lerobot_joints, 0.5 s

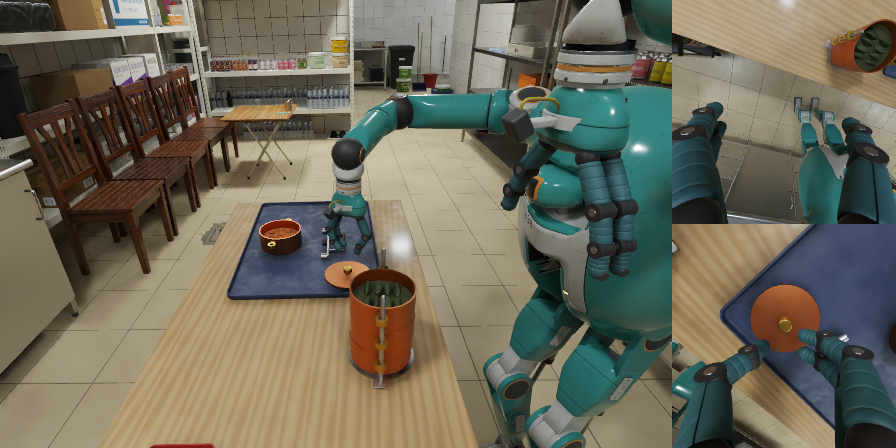R joints 85 59 -72 93 -92 83 -79, 512 -211 96, 1 0 -100, 65 -76 1, 30, tips 0 -24 145, 12 23 146, -12 23 146. L joints 115 82 -68 98 -65 110 -43, 424 291 387, 0 0 -100, -1 -100 0, 126, tips 0 75 145, 12 -74 147, -12 -74 147. Torso joints 466. Base. Camera 740 603 593, -21 -86 -46, -97 25 -3
{"right_j1.pos": 85.3, "right_j2.pos": 59.0, "right_j3.pos": -72.2, "right_j4.pos": 92.9, "right_j5.pos": -92.1, "right_j6.pos": 83.5, "right_j7.pos": -78.6, "right_grip.pos": 24, "right_thumb_x.pos": 0.0, "right_thumb_y.pos": -24.3, "right_thumb_z.pos": 145.5, "right_index_x.pos": 11.5, "right_index_y.pos": 23.1, "right_index_z.pos": 146.4, "right_middle_x.pos": -11.5, "right_middle_y.pos": 22.9, "right_middle_z.pos": 146.4, "left_j1.pos": 114.7, "left_j2.pos": 81.6, "left_j3.pos": -68.1, "left_j4.pos": 98.0, "left_j5.pos": -64.8, "left_j6.pos": 110.0, "left_j7.pos": -42.8, "left_grip.pos": 100, "left_thumb_x.pos": 0.0, "left_thumb_y.pos": 75.1, "left_thumb_z.pos": 145.4, "left_index_x.pos": 11.5, "left_index_y.pos": -74.0, "left_index_z.pos": 146.6, "left_middle_x.pos": -11.5, "left_middle_y.pos": -74.0, "left_middle_z.pos": 146.6, "t1.pos": 466.4, "forward.pos": 0.0, "left.pos": 0.0, "turn_left.pos": 0.0}

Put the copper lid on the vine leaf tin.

{"right_j1.pos": 83.2, "right_j2.pos": 57.1, "right_j3.pos": -73.3, "right_j4.pos": 90.8, "right_j5.pos": -94.2, "right_j6.pos": 81.1, "right_j7.pos": -79.3, "right_grip.pos": 25, "right_thumb_x.pos": 0.0, "right_thumb_y.pos": -24.3, "right_thumb_z.pos": 145.6, "right_index_x.pos": 11.5, "right_index_y.pos": 23.5, "right_index_z.pos": 146.4, "right_middle_x.pos": -11.5, "right_middle_y.pos": 23.4, "right_middle_z.pos": 146.5, "left_j1.pos": 114.7, "left_j2.pos": 81.6, "left_j3.pos": -68.1, "left_j4.pos": 98.0, "left_j5.pos": -64.8, "left_j6.pos": 110.0, "left_j7.pos": -42.7, "left_grip.pos": 100, "left_thumb_x.pos": 0.0, "left_thumb_y.pos": 75.1, "left_thumb_z.pos": 145.4, "left_index_x.pos": 11.5, "left_index_y.pos": -74.0, "left_index_z.pos": 146.6, "left_middle_x.pos": -11.5, "left_middle_y.pos": -74.0, "left_middle_z.pos": 146.6, "t1.pos": 466.3, "forward.pos": -0.1, "left.pos": 0.0, "turn_left.pos": 0.0}
